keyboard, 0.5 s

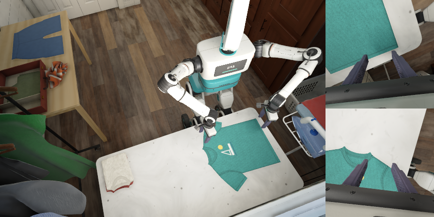R 176 1259 530, -7 100 -3, -33 1 94, 69. L 572 1269 629, 0 100 1, 0 -1 100, 69. Base. Camera 2115, -6 86 51, 100 7 0

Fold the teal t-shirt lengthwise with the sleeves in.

R> d25 f54 w1 i2 e3 l3 x13 L> d4 f46 s1 q11 x13
